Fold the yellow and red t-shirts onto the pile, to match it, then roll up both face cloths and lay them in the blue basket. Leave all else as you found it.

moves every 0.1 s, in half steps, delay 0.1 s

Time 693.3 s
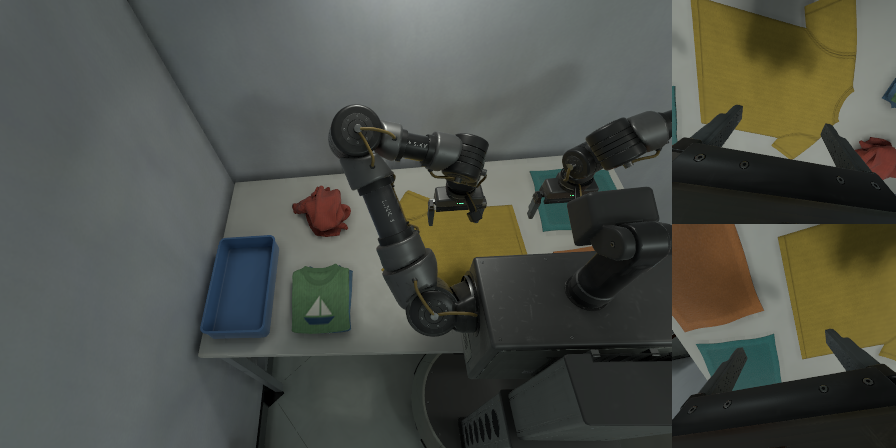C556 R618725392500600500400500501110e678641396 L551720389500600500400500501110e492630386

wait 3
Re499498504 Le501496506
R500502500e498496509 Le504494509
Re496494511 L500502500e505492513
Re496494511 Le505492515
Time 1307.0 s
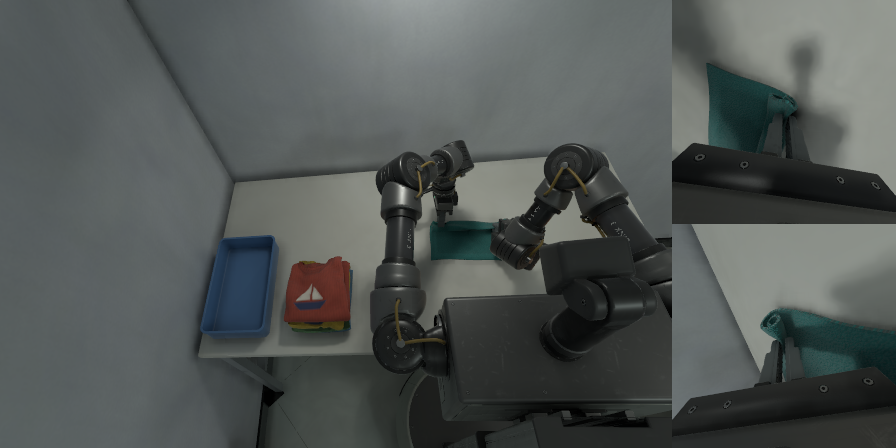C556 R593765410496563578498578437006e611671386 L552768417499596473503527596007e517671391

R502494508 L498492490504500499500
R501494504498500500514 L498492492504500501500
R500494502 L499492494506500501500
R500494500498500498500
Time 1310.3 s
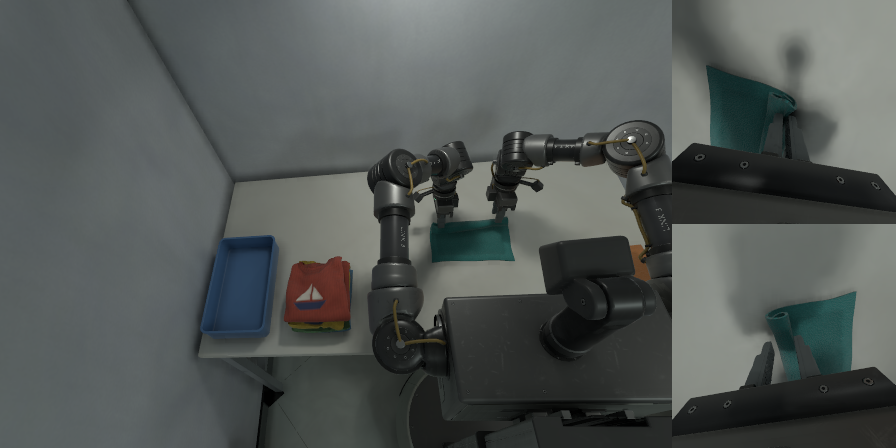C556 R594759415499599484497484401029e637663388 L551766415499597478503522597006e512669390

R501526504490500500500
R500526500
R500526498498500500497
R502522498
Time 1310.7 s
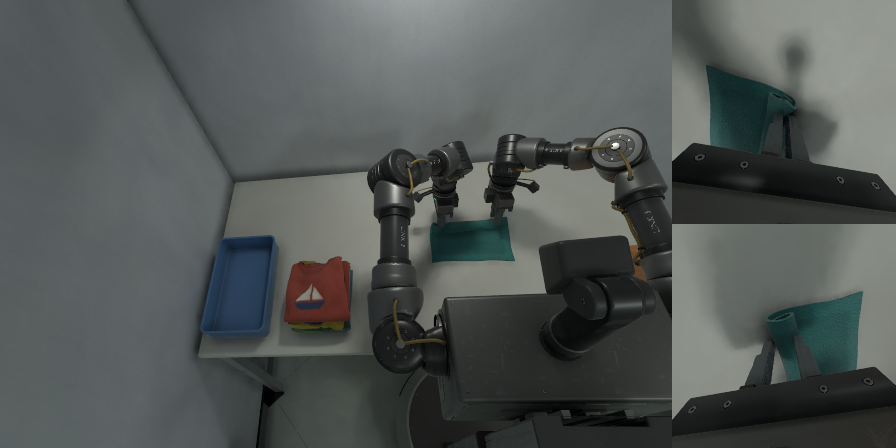C556 R594764415500598478497478403029e633668389 L551766415499597477503523597006e512669390

R502516498500500500493
R502510498
R499504496500500500495
R501502494
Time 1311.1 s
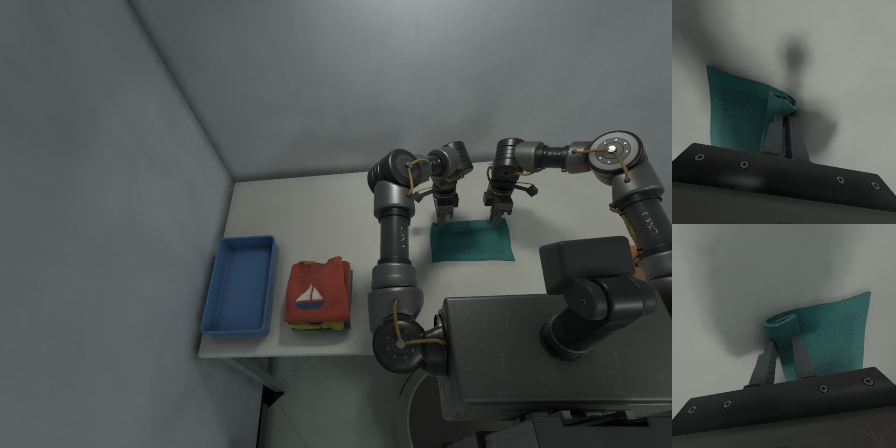C556 R594768415499597478497478403023e633670389 L551766415499597478503522597006e512669390

R501502494498500498494
R501504496496500499500
R501504496494500499493
R501504494494500501500
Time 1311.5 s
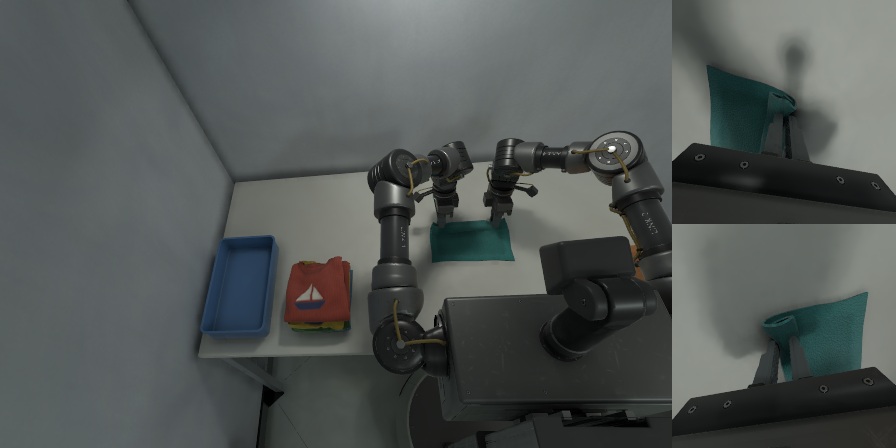C556 R594768414500597476497476403016e633670389 L551766415499597478503522597006e512669390

R501504494494500501500
hold
hold
hold
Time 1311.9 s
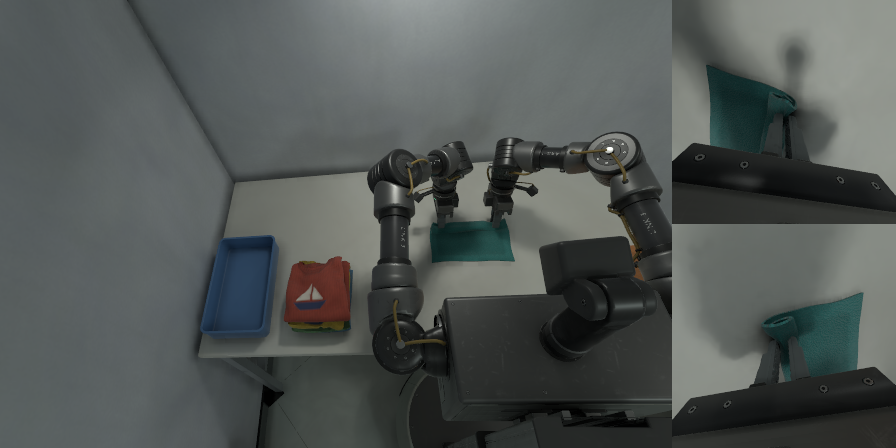C556 R594767414499596473497473404014e632671390 L551766415499597478503522597006e512669391

R500506498500500498490
hold
hold
R502508500500500500497
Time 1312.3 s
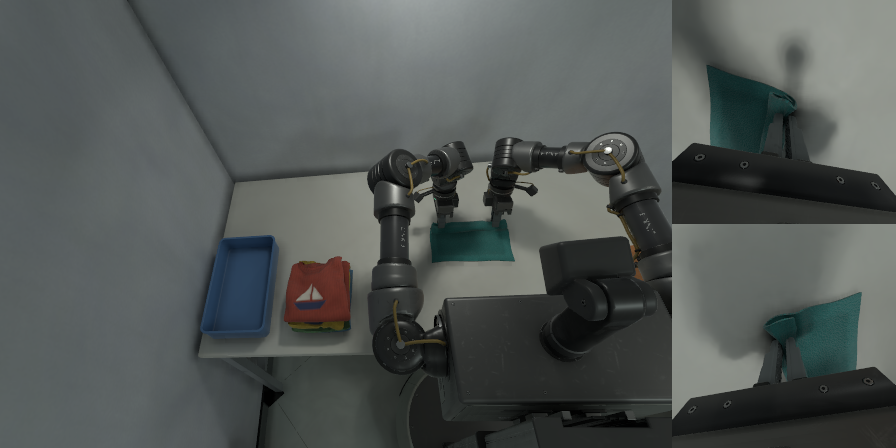C556 R594767413499596473496473404008e631671390 L551766415500597478503522597006e512669391

hold
hold
R500510500
hold
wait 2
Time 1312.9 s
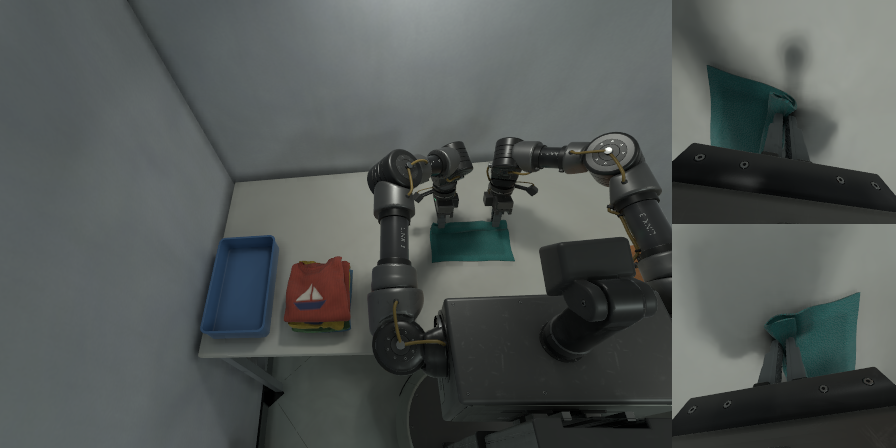C556 R594767413499596472496472404008e632671389 L551766415500597478503522597006e512669390

hold
R500500500502498500500 L498496502498500500500
R500492502504498499500 L499490504
R501486504506498501500 L499486504496500501500
R501482504508500500500 L499486504498502500500
R501478506510500500500 L499482506504502501500
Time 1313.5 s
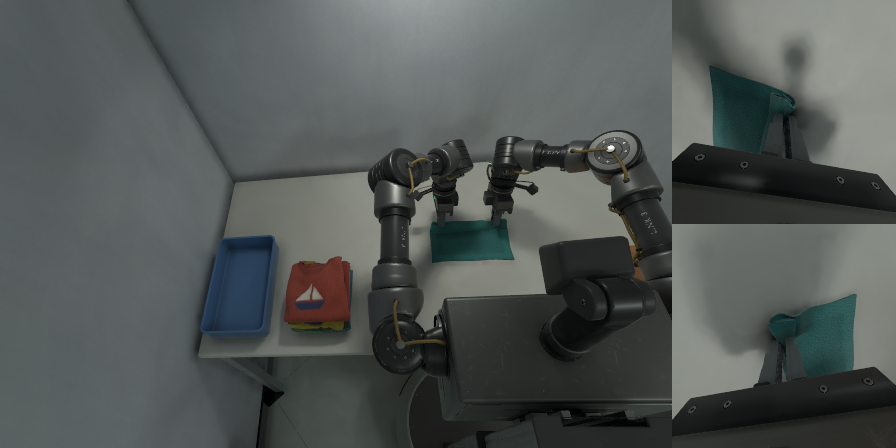C556 R594765414499597474497474403007e632669389 L551764416499597476503524597006e513668390

R500476508512500499500 L500480510510500500500
R500478510514500499500 L500480510514500499500
R500482510516500499500 L498484511516500499500
R500488510522500499500 L500488510522500499500
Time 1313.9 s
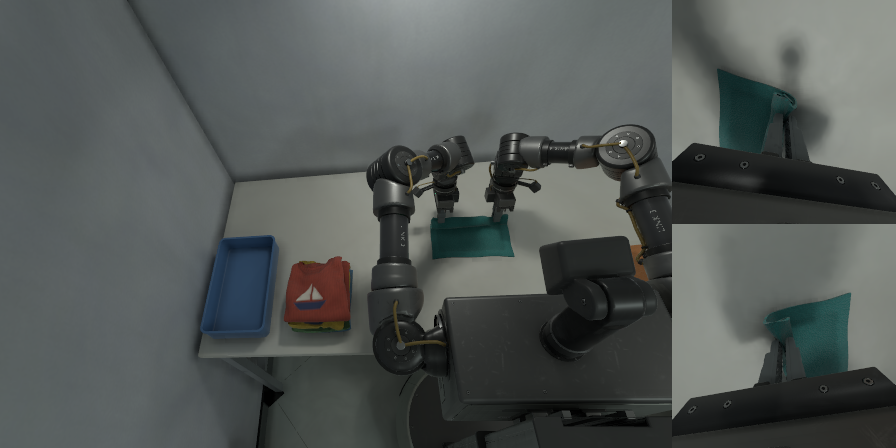C556 R594761415500598482497482402007e636665389 L551761418499598481503519598006e511665390

R501492512527500501500 L500490510526500499500
R502494510531500500500e523476493 L500494508530500498500
R502494508531500500500e521478494 L500496508530500498500
R500496508531500500500 L500496508530500498500
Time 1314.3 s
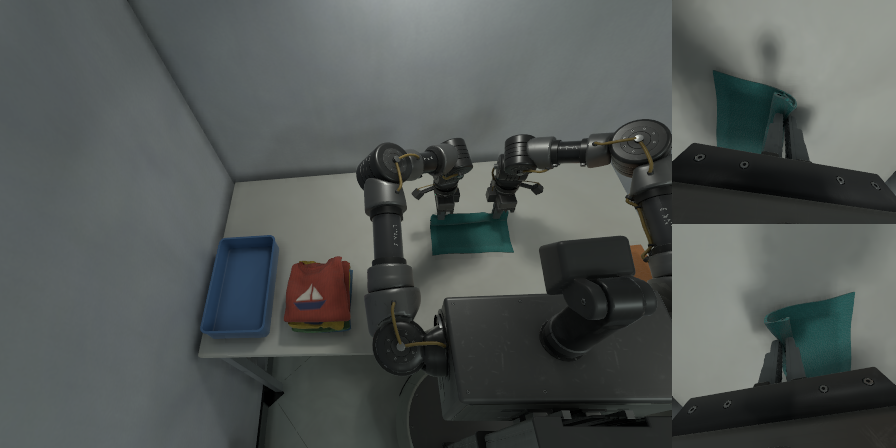C556 R594759417500600499497499400007e640661388 L551759419500600498503502600006e505661389

R500496508531500502500 L500496508530500498495
R502500508533498501500 L501498506532500497500e483488495
R501500504533498501500 L501502504534502497500
R500504500535498501500 L500502500534502497500
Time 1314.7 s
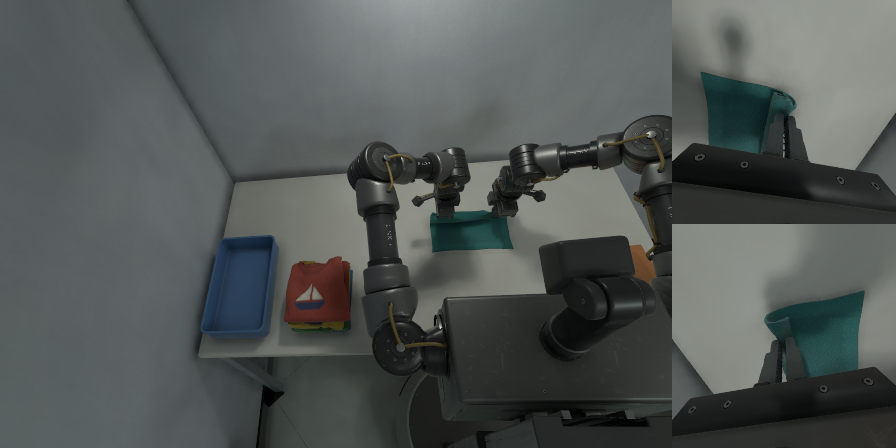C556 R594759419499598520498520402007e644659387 L551758421502598519503481598004e500659388

R500504498535500501500 L500504498534502495500
R499504496535500501500 L499504496534500495500
R501504496533500501500 L499506496534500497500
R501504494535498501500e474506503 L499504496534500497500e519506502
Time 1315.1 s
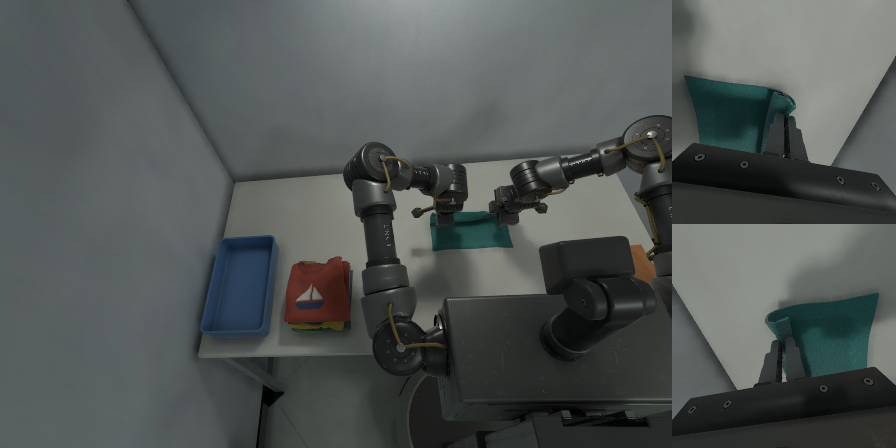C556 R594759419498591542498542409007e644659387 L551759421505591541503459591004e498659388

R501504494535498501500 L499504494536502496500
R501504494537498500500 L499502494536502498500
R501504494537498500500 L499504494536502498500e543532509
R501504494537498500500 L499504494536500498500
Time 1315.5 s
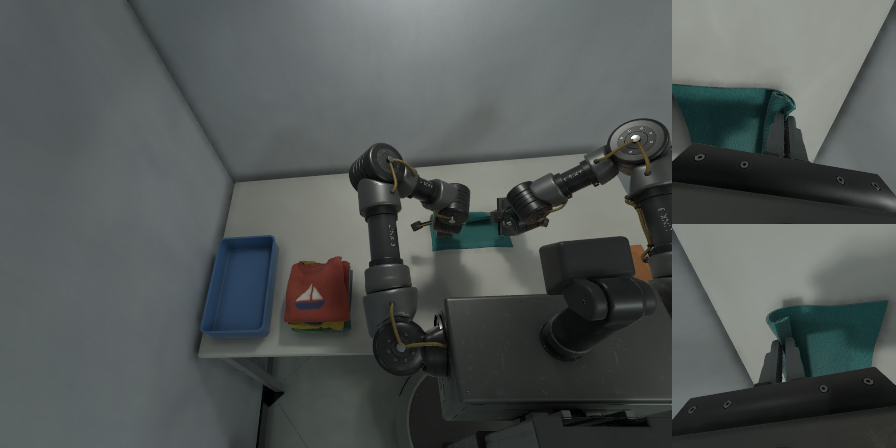C556 R594760418497578562498562422007e637661388 L551760420507579561503438579004e503661389

R499504494535500501500 L500504492534502497500
R497502495522500499500 L501502494524502497500
R497500496510500500500
hold
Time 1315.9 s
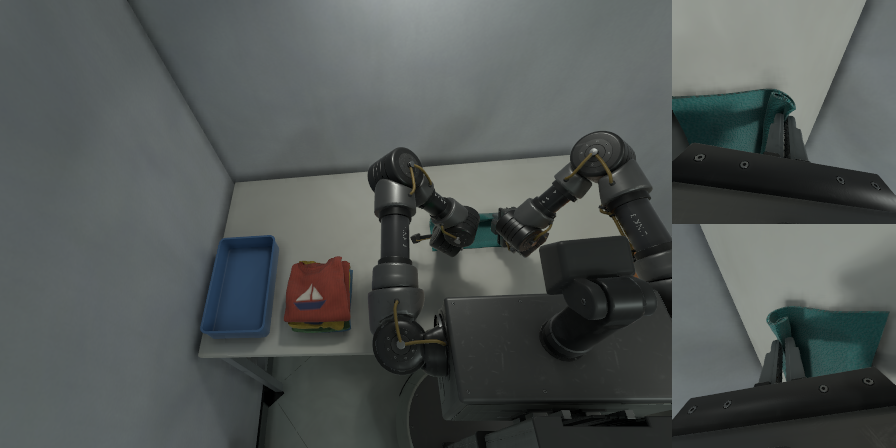C556 R594761416496563577498577437006e622667388 L551760418510564576502423564004e513667390

hold
hold
R500504502 L500502500
R500508502 L502506498
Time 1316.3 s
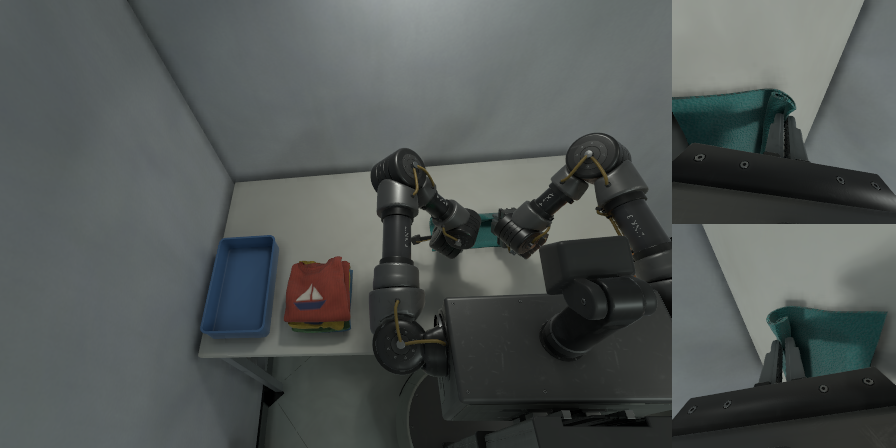C556 R594761416496562578498578437006e621667388 L551760418509563577502423563004e514668390

R502512502 L501508496
R502510500 L501508494502500502500
R500508498 L500508492
R499506496 L500508490
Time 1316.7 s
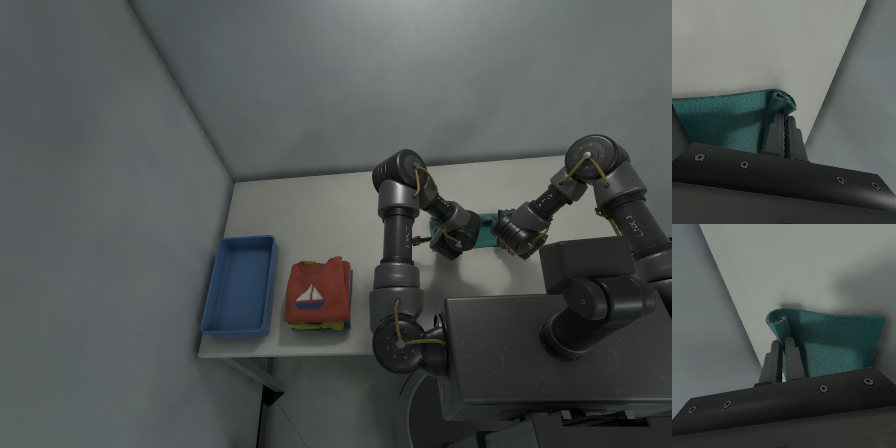C556 R594763416496563578498578437006e622669388 L551762418509563577502422563004e515669390

R499506494 L499506488
R500506492 L499506488
R500506490e487500499 L499506486e528500496
R499504488e485500497 L499506486e532494495
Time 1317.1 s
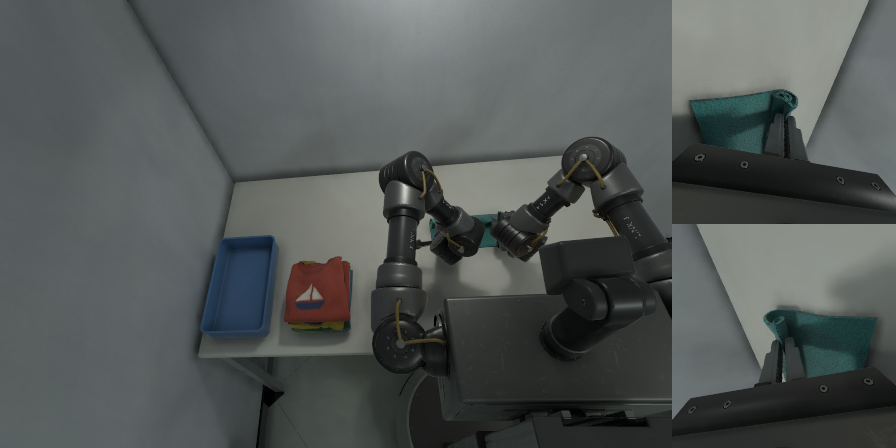C556 R594764415496562578498578437006e620671388 L551763415509563577502422563004e519671390

R499502488500500500500e487500497 L500504490e528498496
R499502488e487502497 L500504492e518498498
Re489502498
hold
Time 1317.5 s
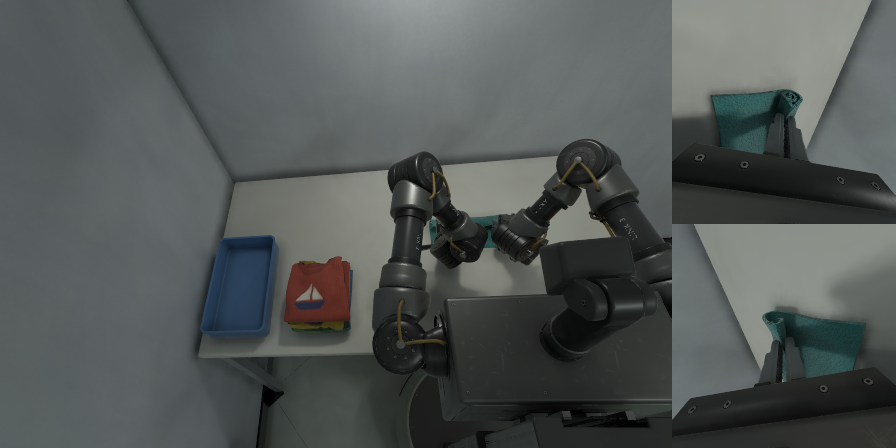C556 R594765413496563578498578437007e617671388 L551764413509563577502422563004e524670389

hold
L501498504498500500510
L499496506498500498511
L499494506
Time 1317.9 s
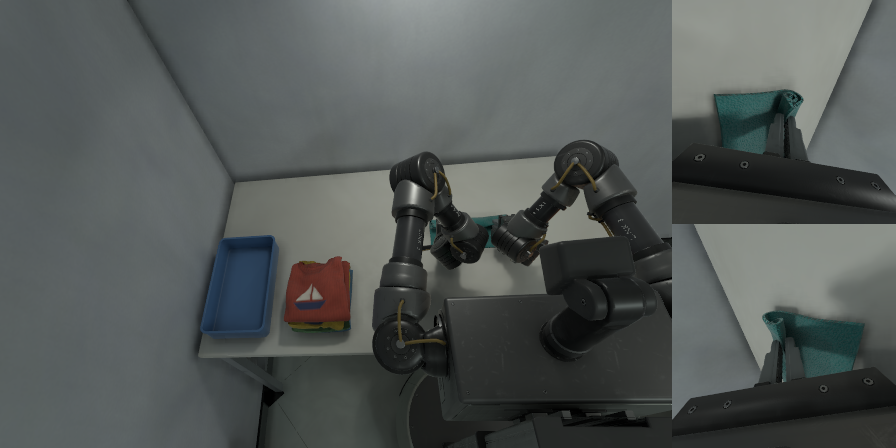C556 R594765413496562578498578438007e617671387 L551764413509563577502422563009e524670389

L498496502498500498507
L500494500
L500494500498498500500
L498496492492498500500
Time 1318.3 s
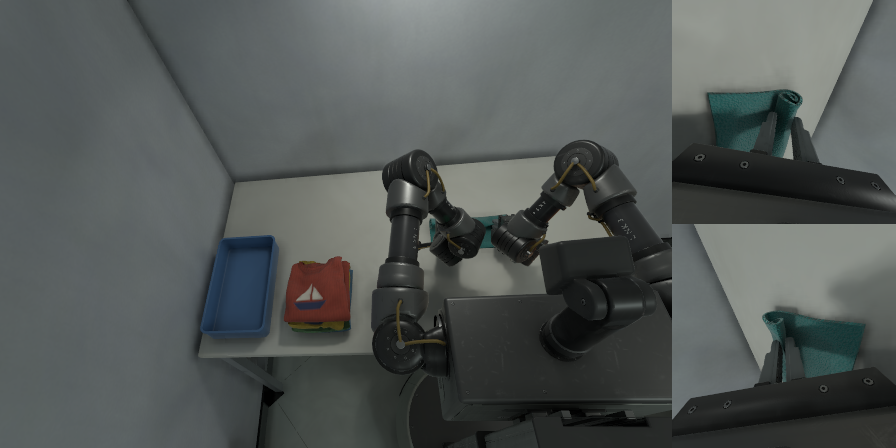C556 R594765413496562578498578437007e617671387 L551763414509564576502423564022e521669390

L499498486486500501500
L498498482484500501500
L500498480482500502503
L501490484478500501500
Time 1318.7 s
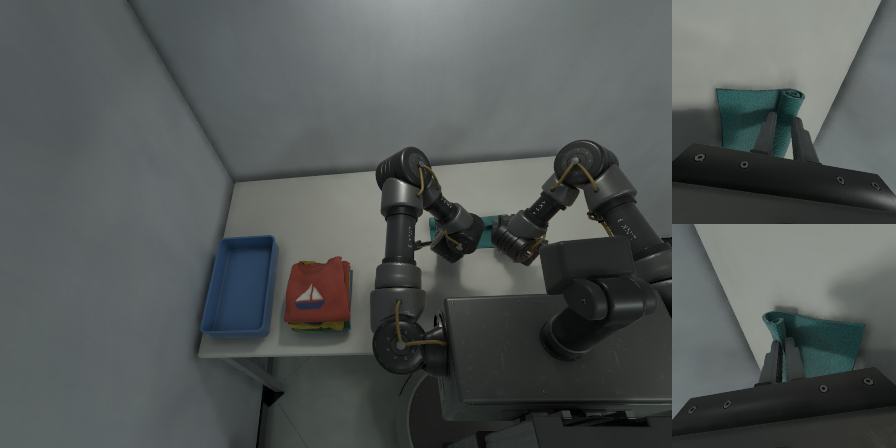C556 R594765413496562578498578437007e617671387 L551762412509569571502428570022e517666390

L500482492474500501504
L499476496472498502500
L499476496472498504500
L500480500468498505500
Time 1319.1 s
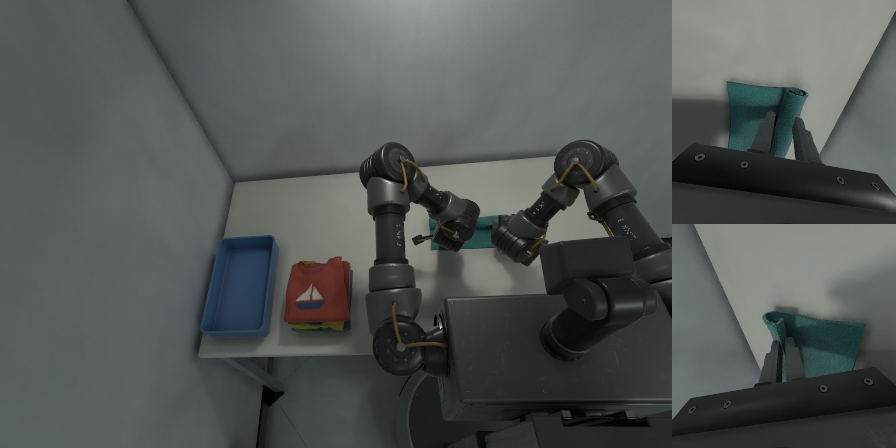C556 R594765413496562578498578437007e617671387 L551760409507580559502441581026e507660389

L501486506464500504500
L501488512462498504500e468484492
L499490516464498504503e485490495
L502494518464498504500e498496498
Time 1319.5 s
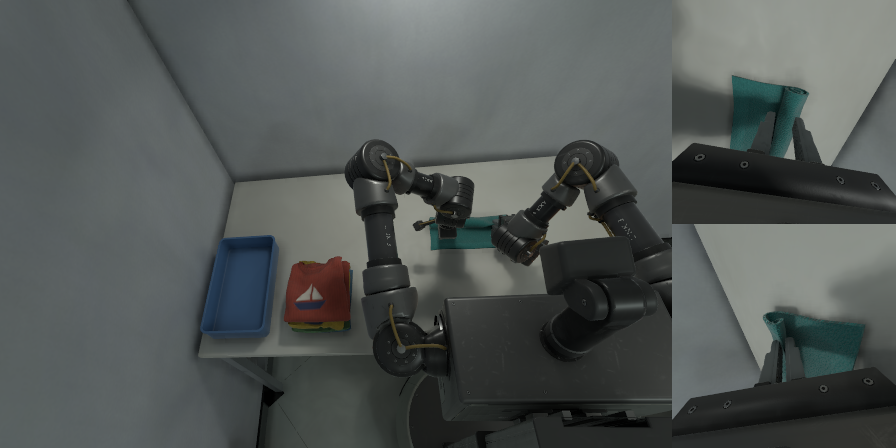C556 R594765413496562578498578437007e617671387 L551756410504592539502461592026e499656387

L502496518462500504500
L501500514464500504500
L501502512466500503500
L500506510468500503500
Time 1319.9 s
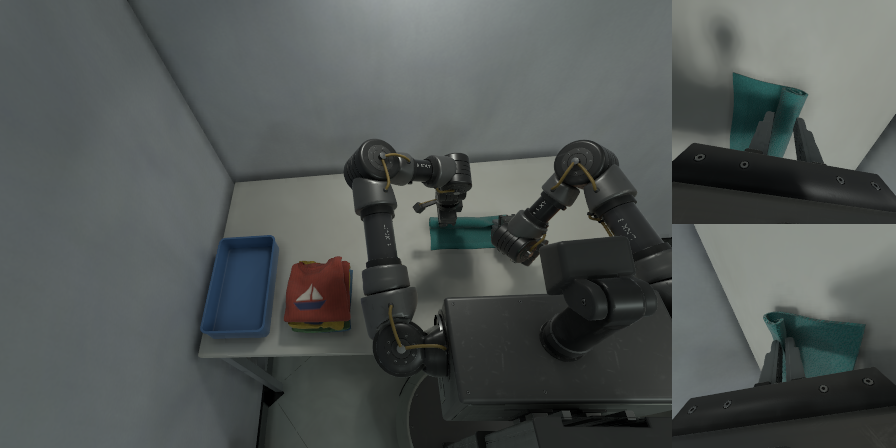C556 R594765413496562578498578437007e617671387 L551755414502598518503482598029e499656387

L501508512470500502500
L501510512468500503500
L502512510470500502500
L501508506480500502500
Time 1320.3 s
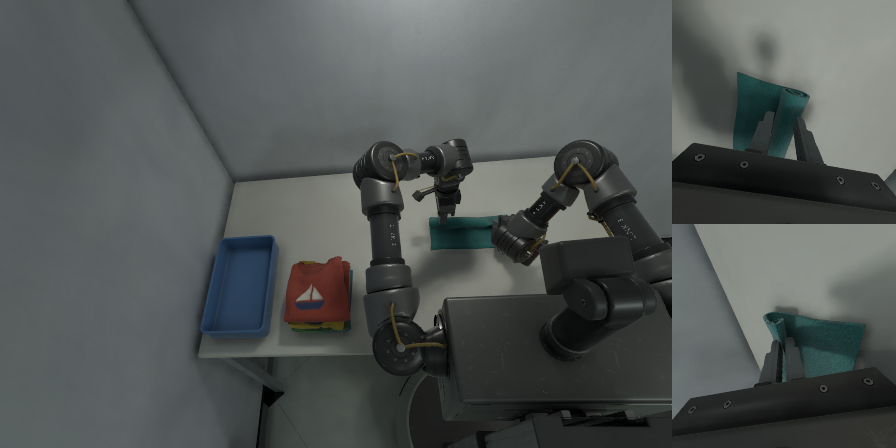C556 R594765413496562578498578437007e617671387 L551757416500600493503507600029e505660389

hold
R500500498
hold
L500500500
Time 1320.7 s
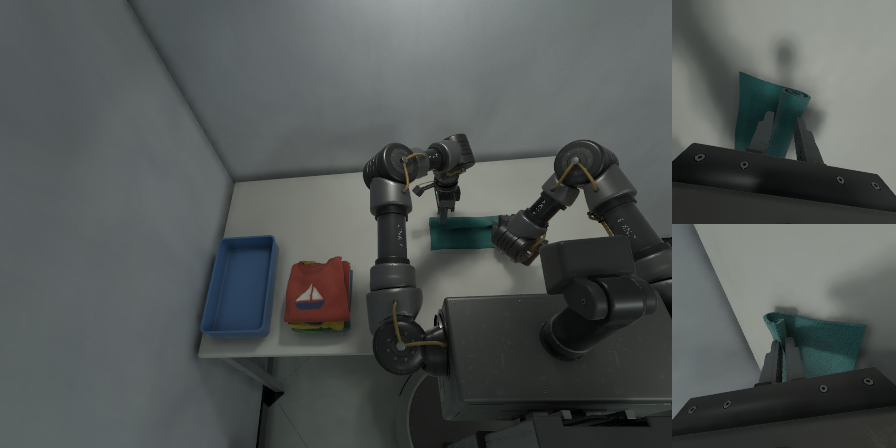C556 R594765413496562578498578437007e617671387 L551758417499599484503516599029e509662389

hold
L501508506500498500503
L502520518496498499500
L501530522494500499504
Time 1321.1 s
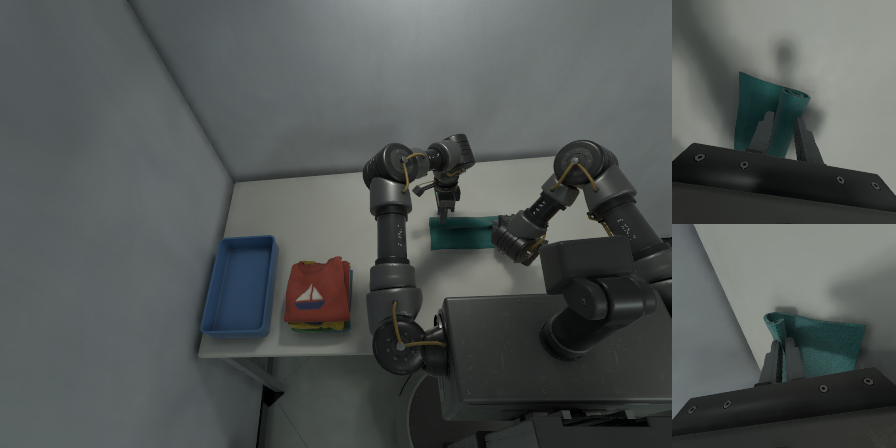C556 R594765413496562578498578437007e617671387 L551758417499599484503516599029e510663389

L500532520494500499500
L501530512496500501500
L501526506498500500500
L502524500500500500497
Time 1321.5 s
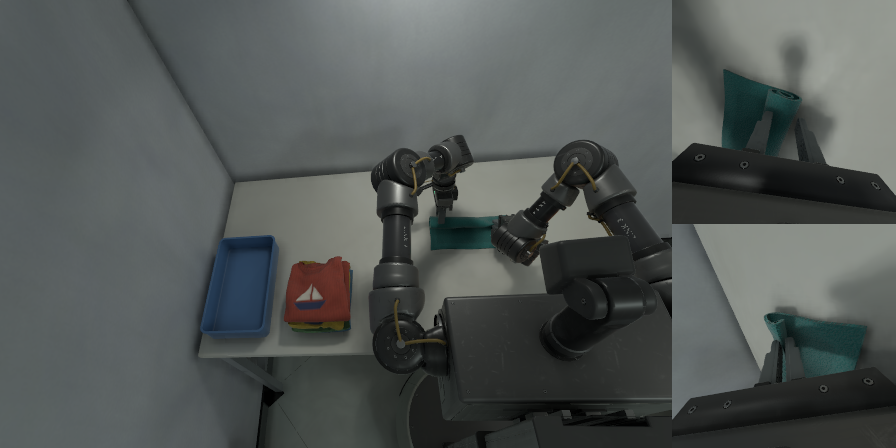C556 R594765413496563578498578437006e617671387 L551764421500598480502520598033e515669390

L500520498500500500500
L499514496
L497508496500500500496
L497506496500500500492
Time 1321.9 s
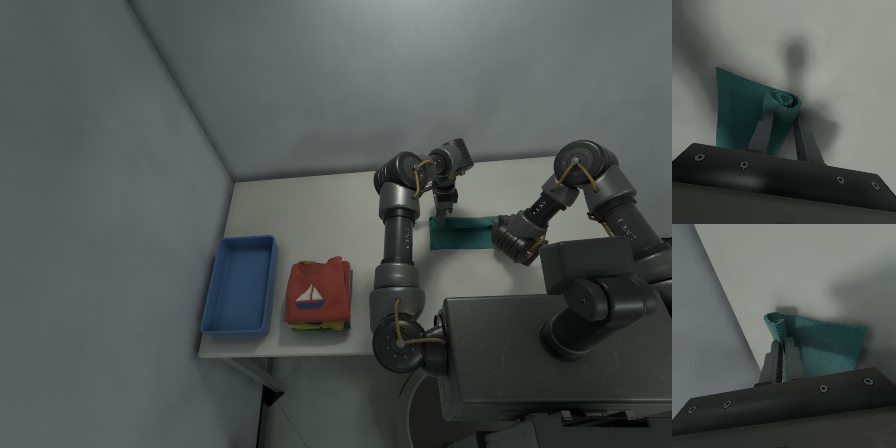C556 R594765413496562578498578437006e617671387 L552767421500598479502521598030e516671391

L497506496498500500500
L497506495498500500495
L499506494496500501500
L497506495496500501495
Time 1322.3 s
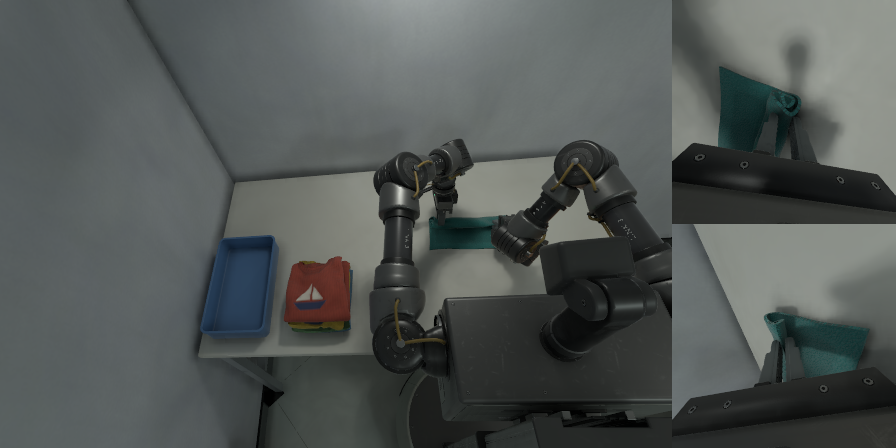C556 R594765413496562578498578437006e617671387 L552767420500598478502522598018e515672391

L497506495496500501500
L497506495494502501495
L499506494494502501500
L499506494494500501500
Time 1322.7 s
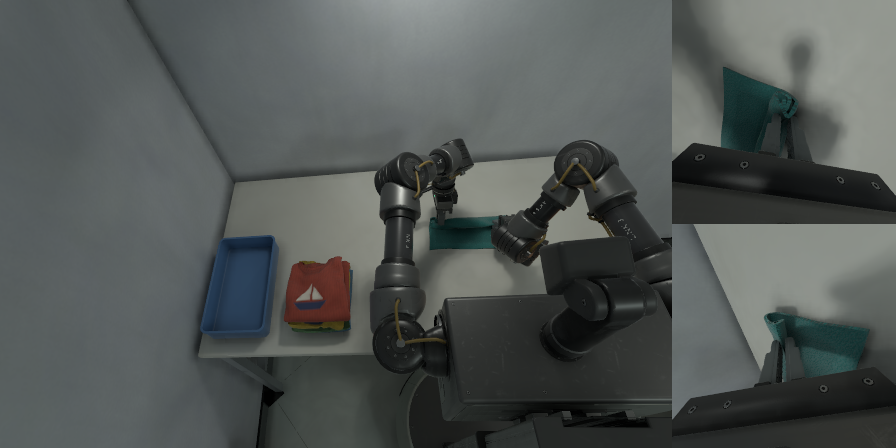C556 R594765413496562578498578437007e617671387 L552767419500597475502525597010e516672391

L499506496496500501497
L498506498498500500497
hold
hold
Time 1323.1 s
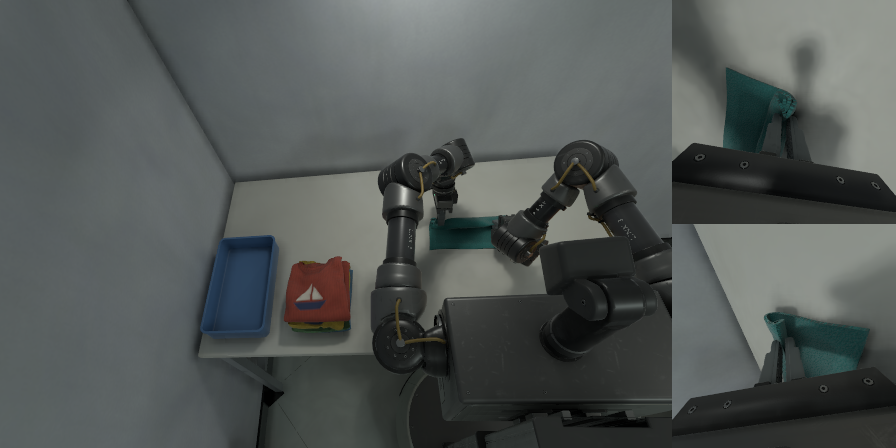C556 R594765413496562578498578437006e617671388 L552767419500596473502527596009e518673391

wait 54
R499498504 L497502496502502500500
R500496508498500500508 L496498493504502501500
R500494508 L496496493504502501500
R499496504496498501513 L499494494504500501500
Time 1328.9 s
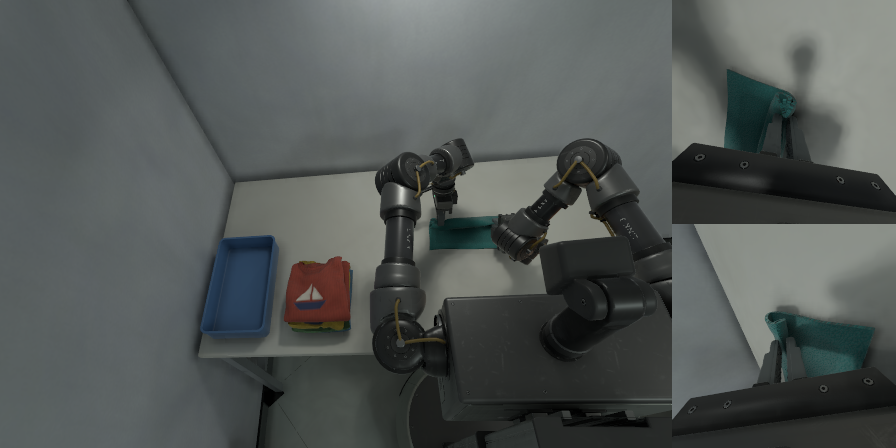C556 R594764414496563578498578437015e618671388 L551767418499597474503526597008e516672391

R500496502 L499496496504500499500
R500494500496500501500 L499496496504500499500
R500496492492500500500 L500498498504502499500
R498498482487500499500
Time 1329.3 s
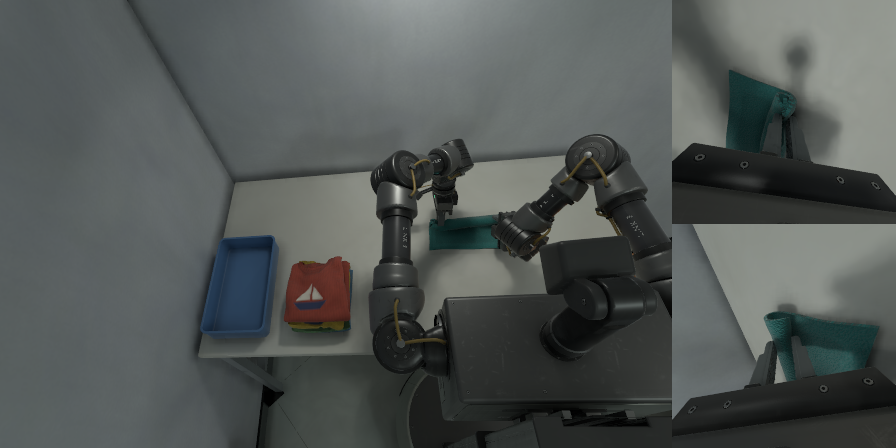C556 R594763414495565576498576435022e622669388 L551766418499597477503523597008e514670391

R501498475484500499500
R499496476482502500503
R501490484478502501500
R498484492473502499504e554462495
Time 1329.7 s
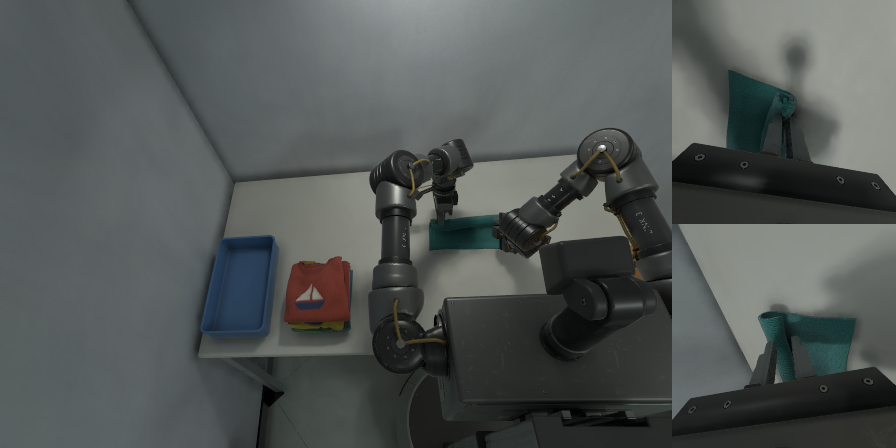C556 R593763410496573568498568427024e626665388 L551766418499597478504522597008e513670391

R502476498473500499500
R500474498471500500500
R500478502467502499500
R500484508465502499500
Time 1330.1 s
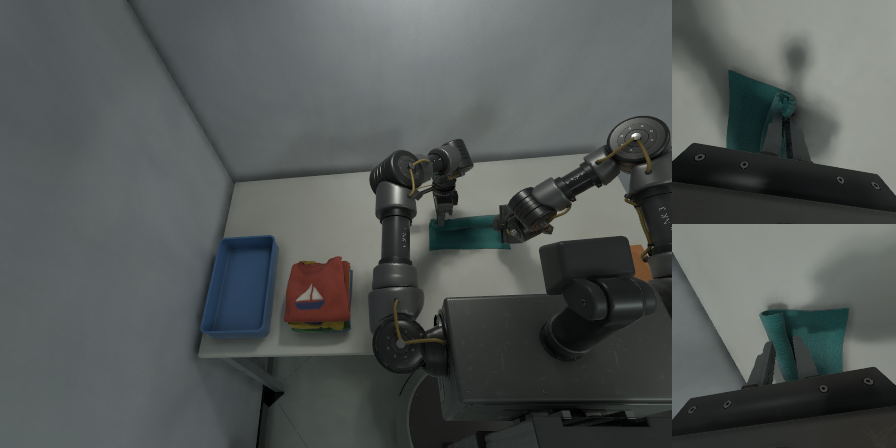C556 R594758409496585553498553415026e637658387 L551766417499597478504522597008e513670391

R501488512463502498500
R501490516463500498503
R500492518463500498500
R500496518463502500500
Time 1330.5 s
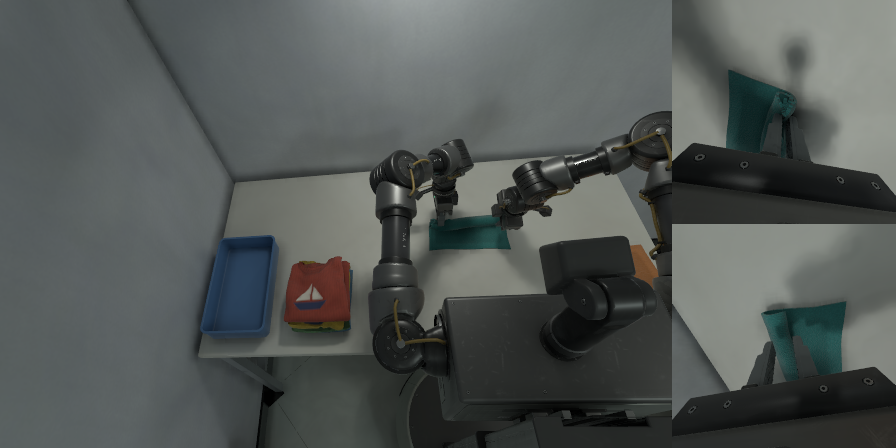C556 R594756412498595530498530405026e645656386 L551766418499597478504522597008e513670391

R499500516463502500500
R501504516465500499500
R501506514467500499500
R501506512469500500500e467514507
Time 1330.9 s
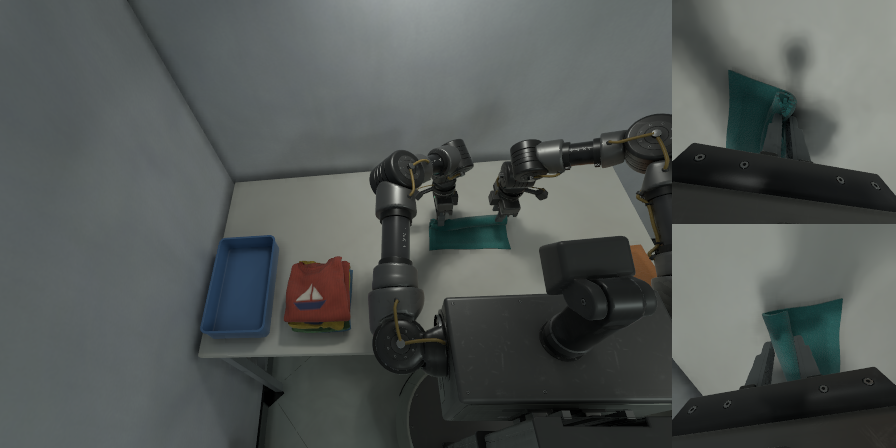C556 R594756415499600506498506400029e644658386 L551766418499597478504522597008e513670391

R499510513469500500500
R498512511471500500500
R497510507480500500500
hold
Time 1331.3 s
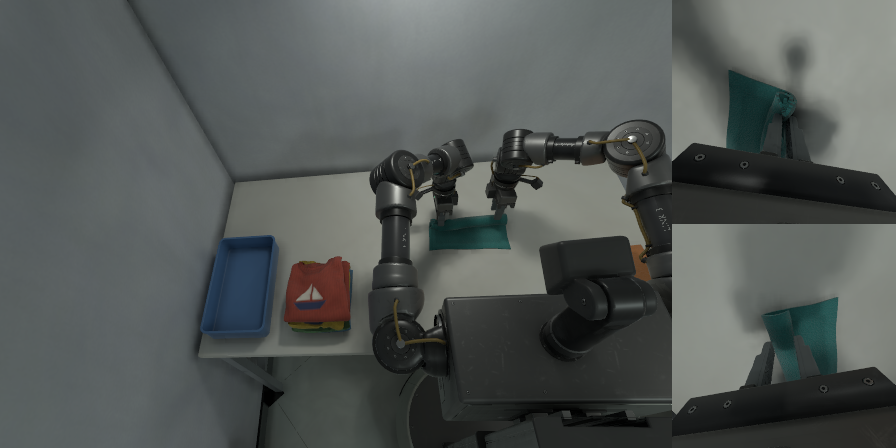C556 R594758417499599486497486401029e637662388 L551766418499597478504522597008e513670391

hold
R502498500
hold
R501506504500500498503
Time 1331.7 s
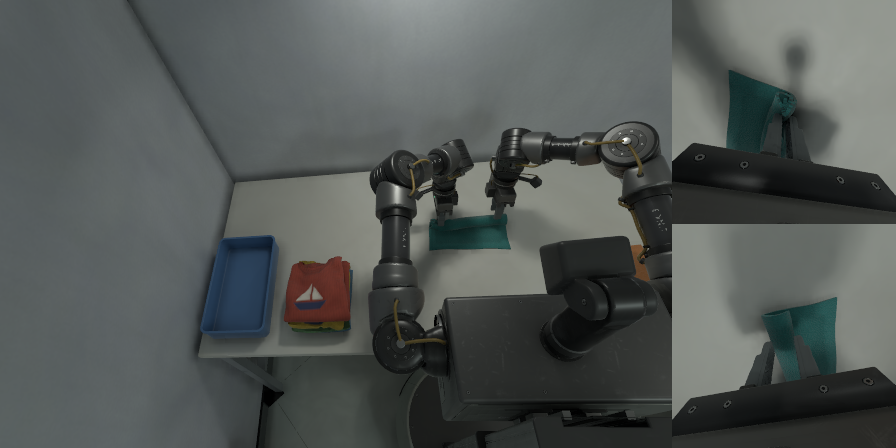C556 R594758418499599484498484401029e635663388 L551766417499597478504522597008e513670391

R500520508496502499500
R498530511494502499505
R498530511494500499500
R499528506496500499500
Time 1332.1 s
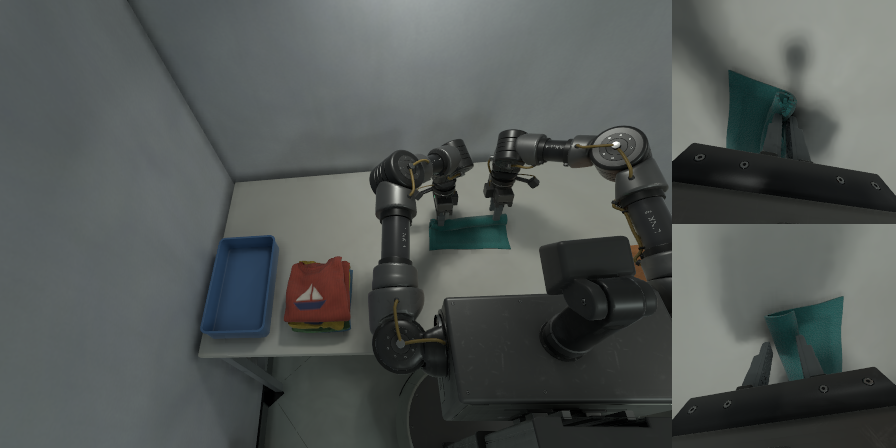C556 R593762419499598481497481402034e632666389 L551766418499597478504522597008e513670391

R500526502
R500524498500500500497
R500520498
R500514498
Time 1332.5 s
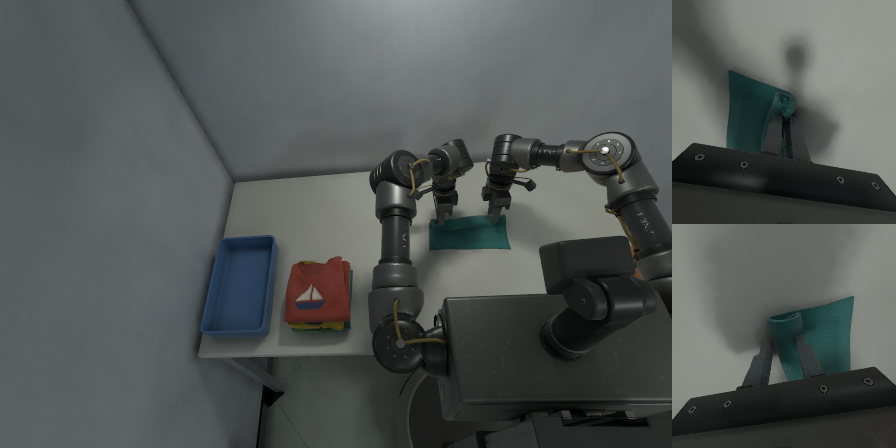C556 R593767419500598479497479402031e630670389 L551766417499597478504522597008e513670391

R499508496500500500496
R499504496500500500491
R501504496498500500500
R501504496498500500495
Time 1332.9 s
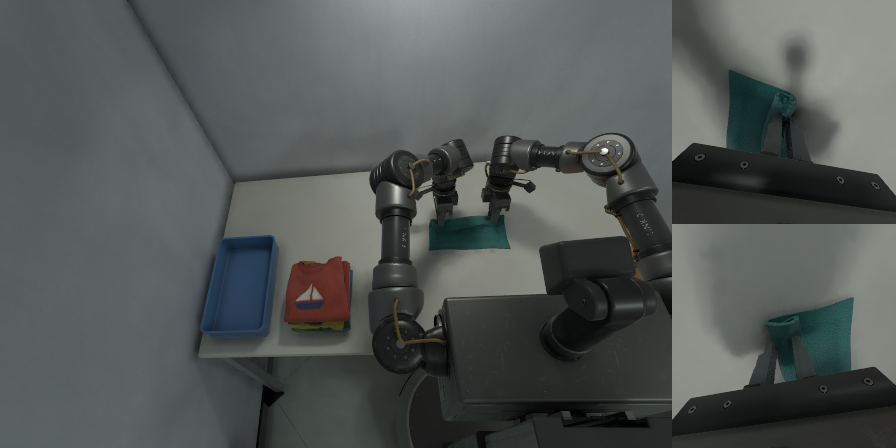C556 R593767419500598479497479402023e630671389 L551766417499597478504522597008e513670391

R501504494496500501500
R501504494496500501495
R501506494494500499500
R501506494494500499494
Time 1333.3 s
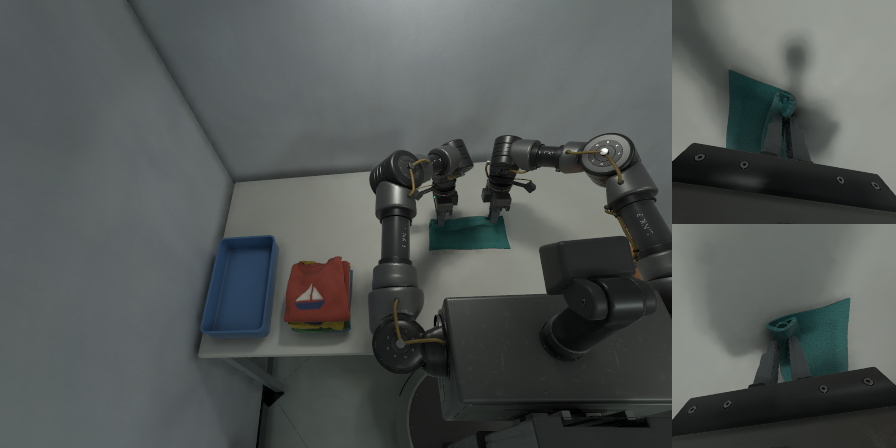C556 R593767418499597477497477403015e630671389 L551766417499597478504522597008e513670391

R499506494494500499500
R501506494494500499497
hold
hold
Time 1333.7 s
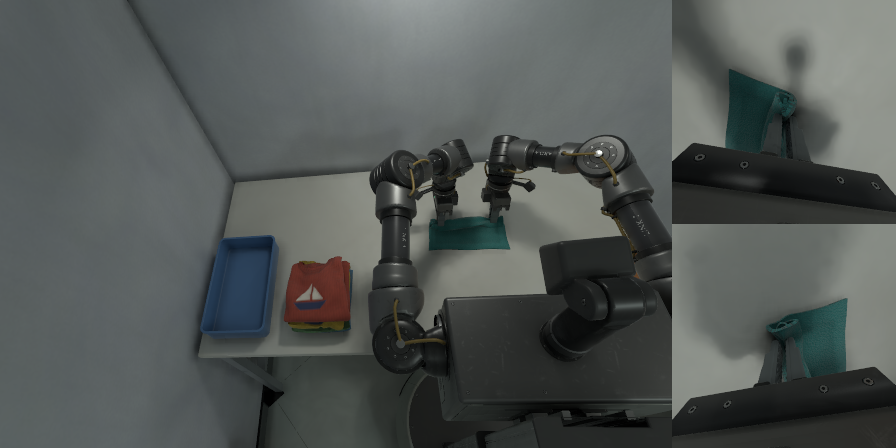C556 R593767417499596473497473404007e628672389 L551766417499597478504522597008e513670391

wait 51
R501498496502500500500 L500496502498500500500
R503490493504500499500 L501492504
R503482493504500501500 L501488506498498500500
R501480494506500501500 L503486504
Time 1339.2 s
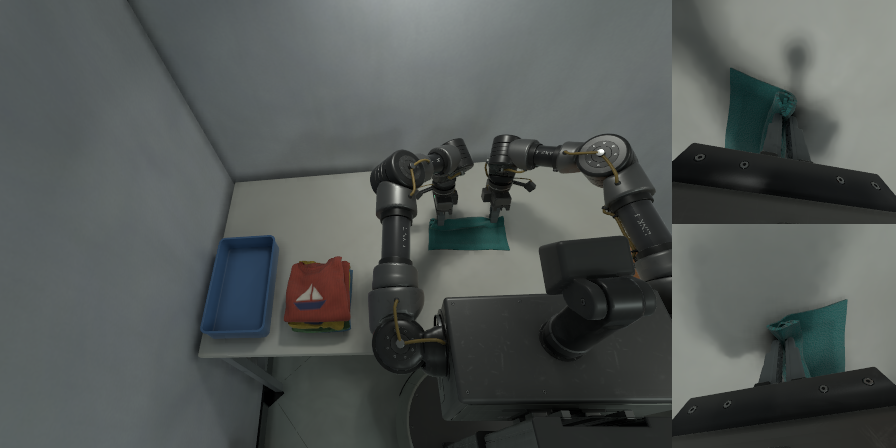C556 R593766417500597474497474403006e629671389 L551765418499597477503523597008e514670391

R500478500510500500500 L501482504506500501500
R501478504516500499500 L499480506515500501500
R501480506518500498500 L499480506518500500500e474468495
R501482506520500500500 L501482506520500500500
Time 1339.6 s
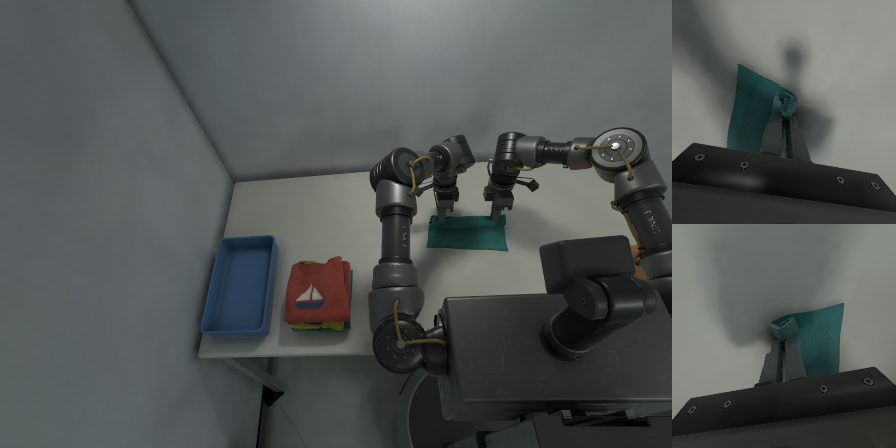C556 R593762417500598481497481402006e634667389 L551762419499598481503519598007e513667390

R499488506525500501500 L501488506524500499500
R501494506529500500500e529478494 L501494506528500496500
R499496506531500500500 L499496506530500496500
R499494506531500500500 L499496506530500496500
